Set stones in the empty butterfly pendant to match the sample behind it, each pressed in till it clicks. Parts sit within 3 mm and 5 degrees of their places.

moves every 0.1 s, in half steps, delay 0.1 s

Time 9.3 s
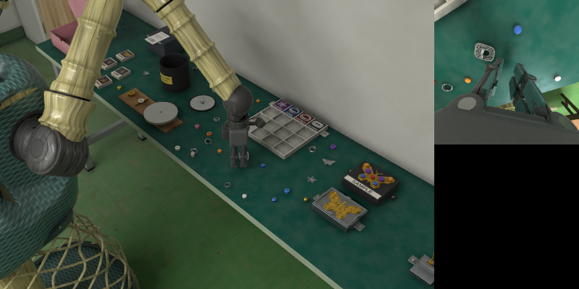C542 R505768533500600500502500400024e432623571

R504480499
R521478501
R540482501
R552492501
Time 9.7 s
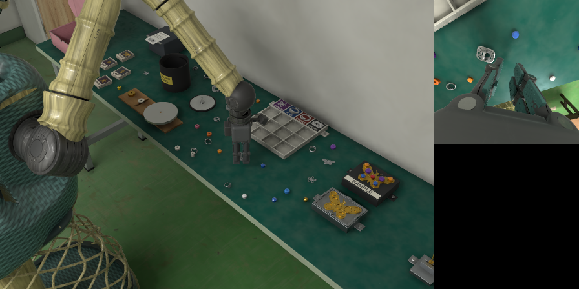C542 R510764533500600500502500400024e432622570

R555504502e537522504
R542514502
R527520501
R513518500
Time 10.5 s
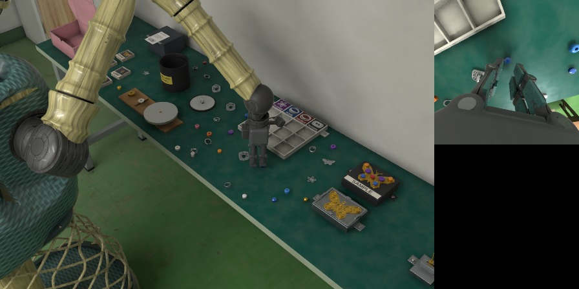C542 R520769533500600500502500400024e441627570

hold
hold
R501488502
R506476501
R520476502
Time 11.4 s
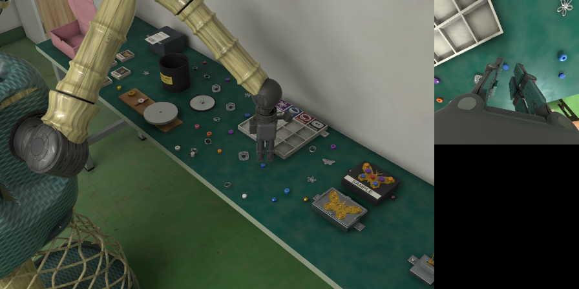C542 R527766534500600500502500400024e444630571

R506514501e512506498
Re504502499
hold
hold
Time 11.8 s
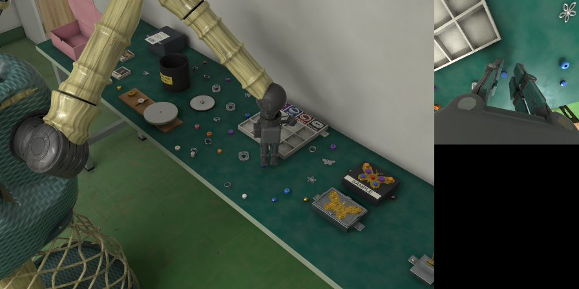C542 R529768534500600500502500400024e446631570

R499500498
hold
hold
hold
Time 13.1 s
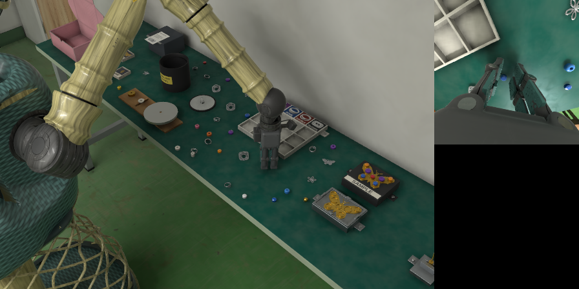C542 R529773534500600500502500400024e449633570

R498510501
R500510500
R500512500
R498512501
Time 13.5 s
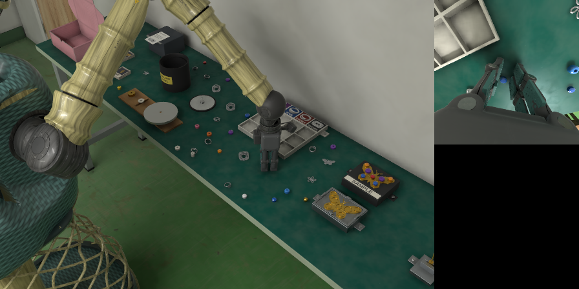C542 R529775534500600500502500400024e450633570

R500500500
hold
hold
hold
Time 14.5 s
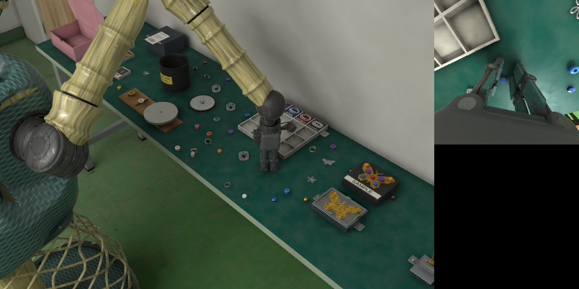C542 R529775534500600500502500400024e450633569

R500498500500502500476
hold
hold
hold
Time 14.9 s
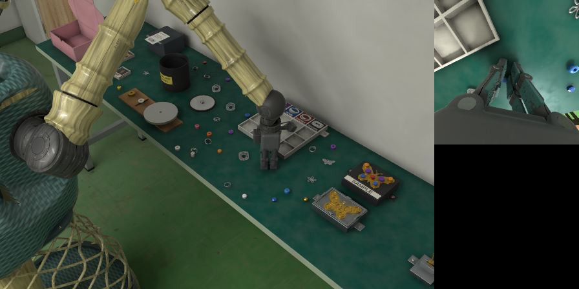C542 R529774534500600500501500400012e450633569

hold
hold
R500488497
R507478492500498500500
R523472474500494500500
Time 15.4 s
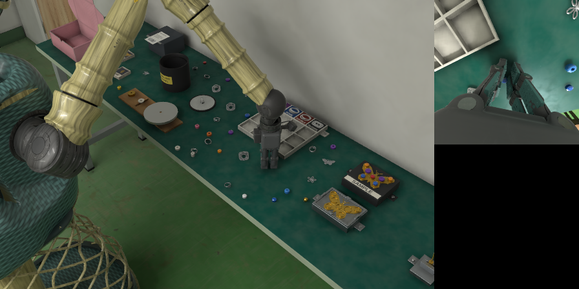C542 R530772533500600500501500400012e449632569

R542472453500492500500e527494473
R556476439500488500500
R561482432499484498500
R563484428499482498500e554498443
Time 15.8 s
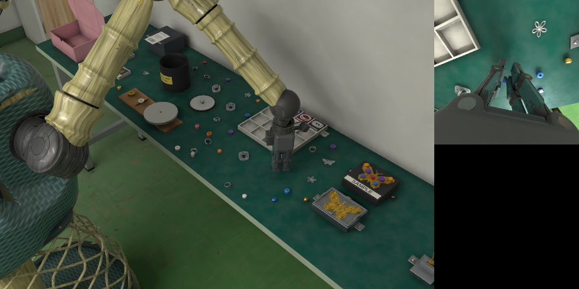C542 R541767521500600500511500401012e458630560

R564484427499482498500e556504445
R564486430500482500500e553504444
R563486428502482499500e550506441
R563486428500482497500
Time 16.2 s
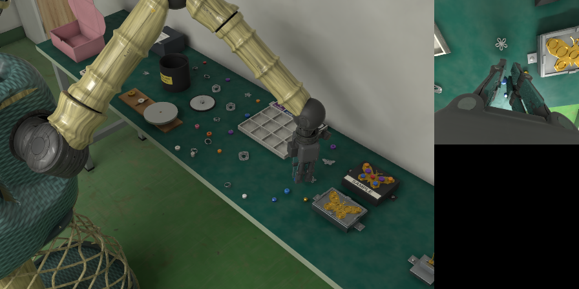C542 R557763502500600500526500404012e470631546

R564484430499482498500
R563484431499482498500
R561488430499482498500e543514442
R556490436499484498500e541518449
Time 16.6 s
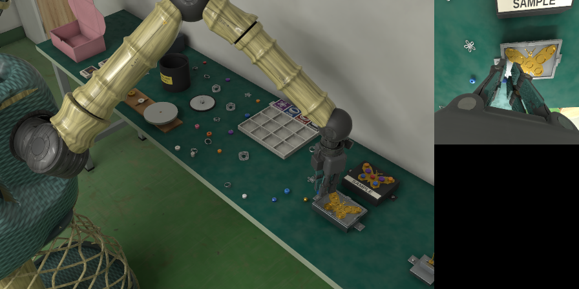C542 R569761488500600500538500407012e480634532

R550494447502488499500e536518453
R537502457500492497500
R528508467
R515510483
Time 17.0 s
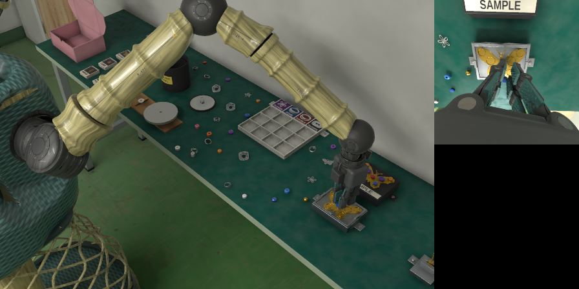C542 R579762478501600500544500410012e487638524

R505510496500500500500
R498506501
hold
hold
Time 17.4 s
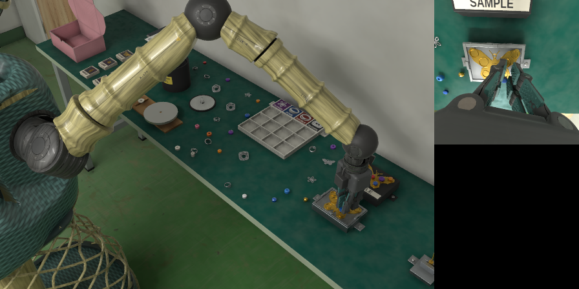C542 R579763478500600500544500410012e488639523

hold
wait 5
R500506500
R501516502
R501518502
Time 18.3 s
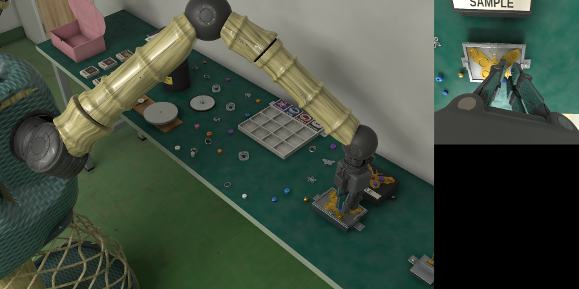C542 R579765478500600500544500410012e489640523

R500512500
R498508501
R498508501
R498510501
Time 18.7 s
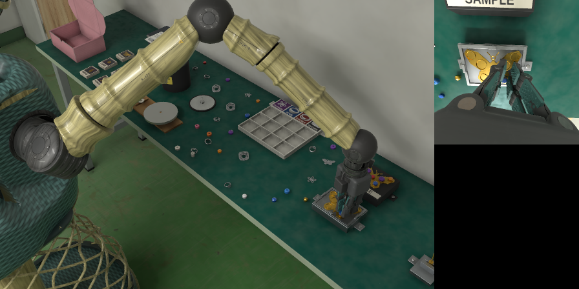C542 R579768478500600500544500410012e490641522

R500512500
R500518500
R500522500
R500522500
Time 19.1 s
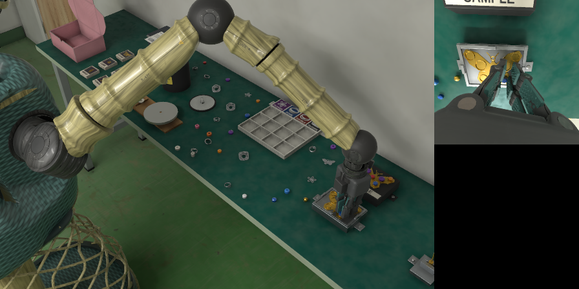C542 R579768478500600499544499410012e490642523

hold
hold
R499510498502500499510
R499500498502500499505e496496501
R500496500
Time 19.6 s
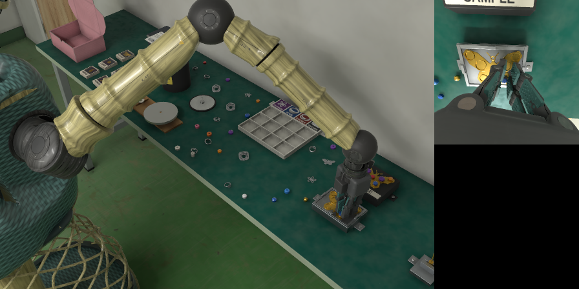C542 R579768478500600500544500410021e490642523

hold
R498496501
hold
hold
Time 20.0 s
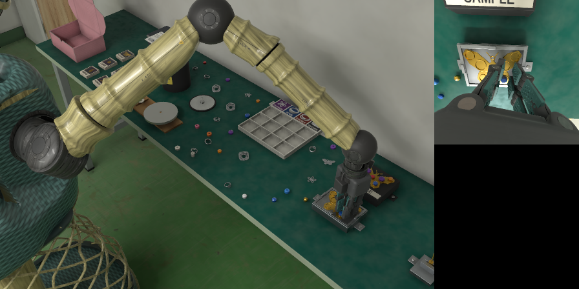C542 R579768478500600500544500410017e490642523

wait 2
R498486501
R494476502
R481468508500506500500
R463468515500514500507
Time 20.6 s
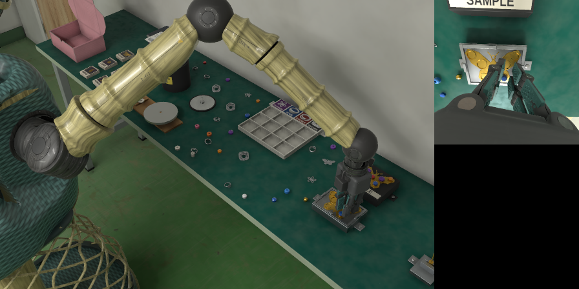C542 R578764478500600500543500410017e487638524

R445480521500524500500
R433492526500530500500e462478551
R431502525498532501500
R430506528498534501500
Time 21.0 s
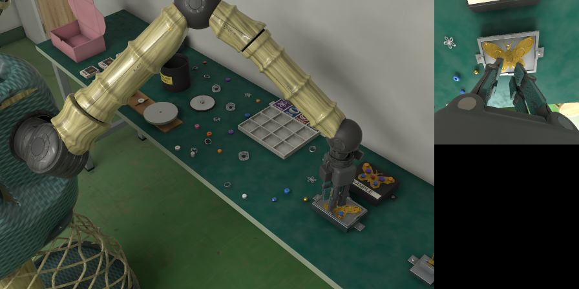C542 R566761483501600500526500403024e479633534

R430510528500534503500
R432510527501532502500e465492546
R432510527501534502500
R432510527498534501500
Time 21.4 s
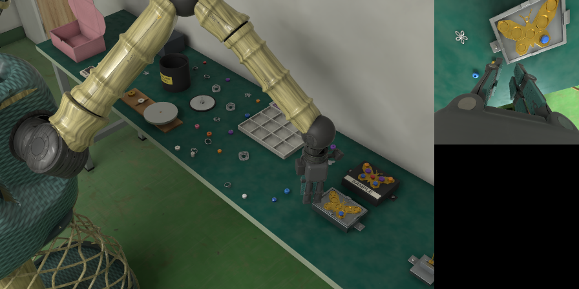C542 R551763489501600500500500400024e471630544

R435512527498530501500
R441516525501526502500e472500538
R454520519501518502500e483504527
R467522514
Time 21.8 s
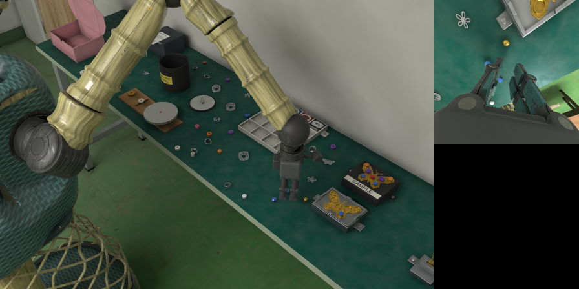C542 R537766495501600500478500403024e465630552

R482518507
R493512501
R497508500500500500500
R500502500
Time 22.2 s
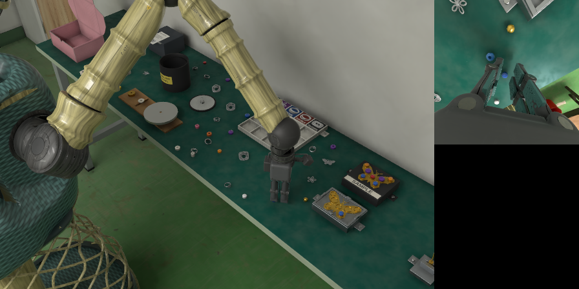C542 R534770496500600500476500403024e465630552

hold
hold
hold
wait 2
R500506500
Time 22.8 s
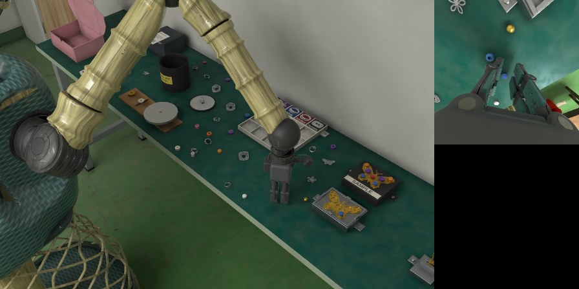C542 R534770496500600500476500403024e465630552

R500512500
R500516500
R500516500
R499510498
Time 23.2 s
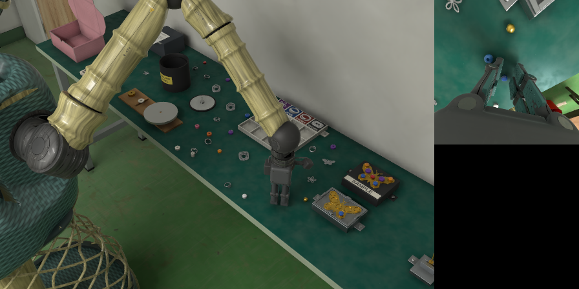C542 R534774496500600500476500403024e467632551

R500504500
R498500501
hold
R498498501500502500476
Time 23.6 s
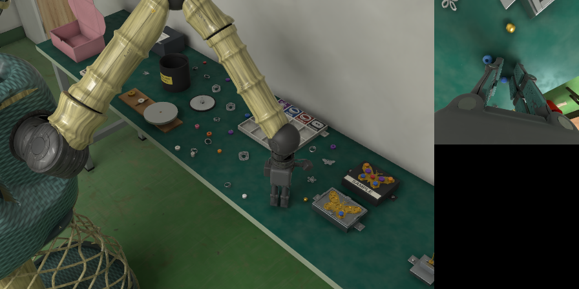C542 R534774496500600500476500403024e467632550

hold
hold
hold
hold
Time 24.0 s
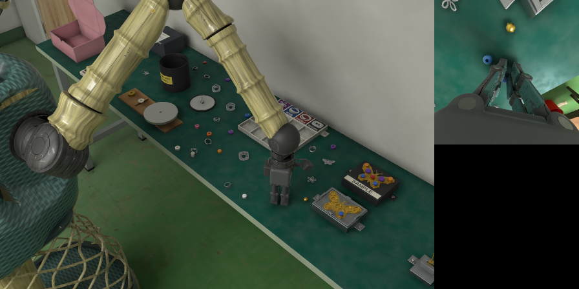C542 R534774496500600500475500403012e467632551

hold
R500486500
R503474497500498500500
R516464495500488500500e492492499
R531460493500478500500
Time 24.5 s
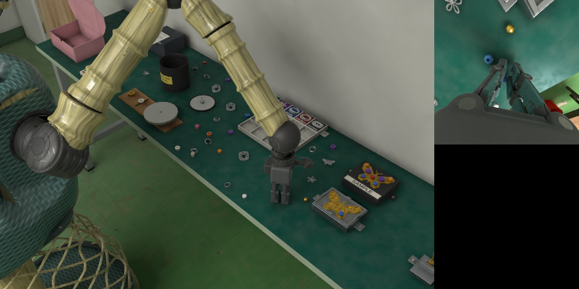C542 R535770496500600500477500403012e466630550

R541468490500472500500
R546476486500468500500
R548482487500466500500
R550486488500466500500e523502471
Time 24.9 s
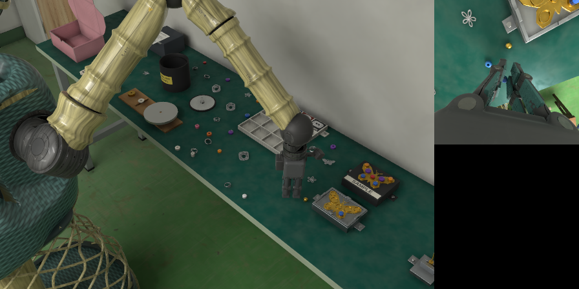C542 R546764493499600500503500400012e469628544

R550488488499466498500e524504470
R551490487500466497500e524502465
R551490487502466499500
R550490488500466500500
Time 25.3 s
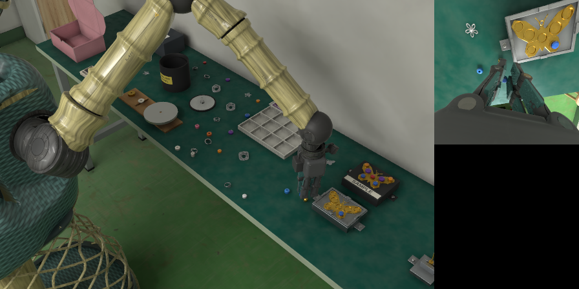C542 R556762490500600500526500403012e474630537

R551492487499466498500
R550496488500468497500
R545502489502478499500
R536508491500490500500
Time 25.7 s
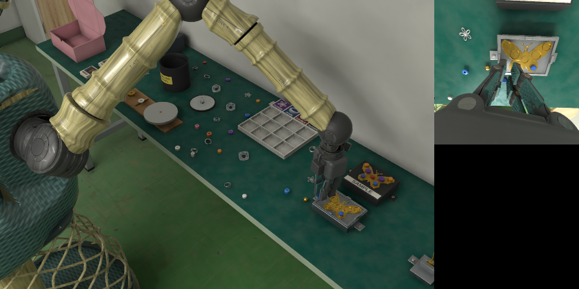C542 R568761487500600500550500413012e480632528

R522512495499496498500e517518496
R507512499e510510502
Re503504500
hold
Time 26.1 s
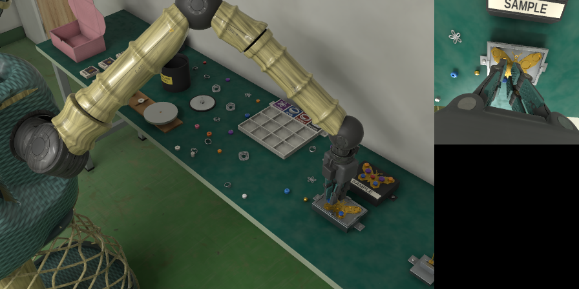C542 R572763486500600500552500414012e483634528

hold
hold
hold
R498508501
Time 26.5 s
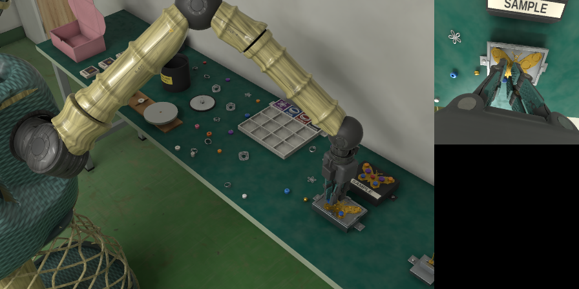C542 R571763486500600500551499414012e483634528

R497516503
R498516501
R498512501
R497510500
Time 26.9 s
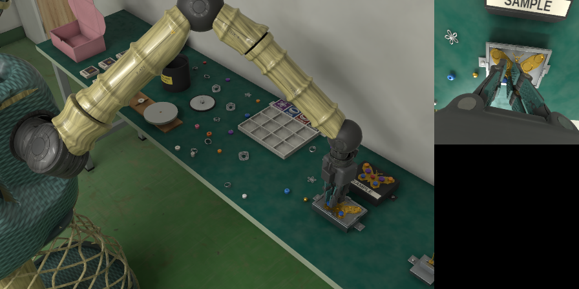C542 R571767486500600500551499414012e484636528

R497508500
R498510501
R500514500
R500518500
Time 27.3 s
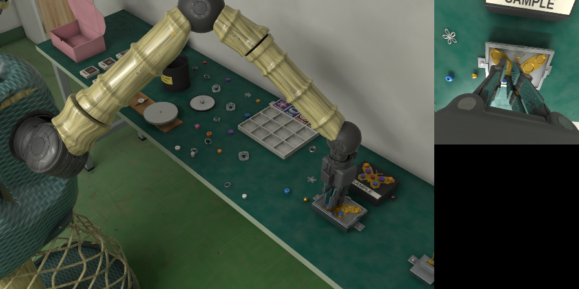C542 R571768486500600499552499414012e485637528

R500524500
hold
hold
R500528500
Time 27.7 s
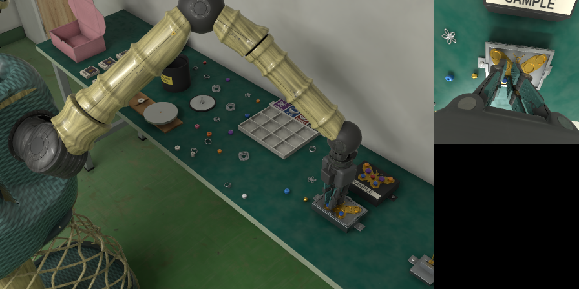C542 R571768486500600499552499414012e485637528

R500530500e509510495
Re509510495
hold
hold
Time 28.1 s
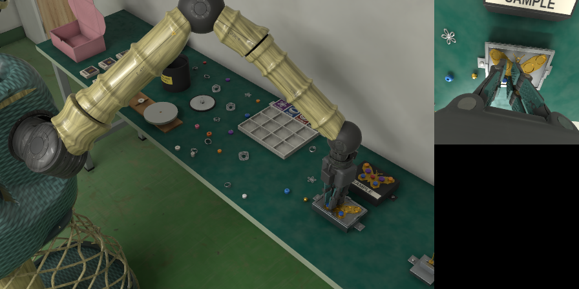C542 R571768486499600498552499414012e485638529

R499514498504500499510
R499502498504500499505
R497498500
R498498501
